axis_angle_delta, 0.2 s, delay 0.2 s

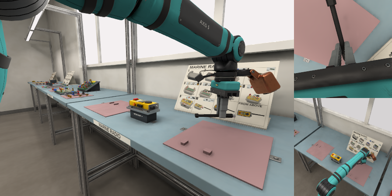R 796 -68 65, 0 0 -100, 69 73 -1, 10. Camera 277 -254 216, 64 75 -18, 76 -65 -1

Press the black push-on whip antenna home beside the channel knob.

position: -3.2 5.0 1.4; rotation: 0.01 0.00 1.00 45.6; gripper: 0.0
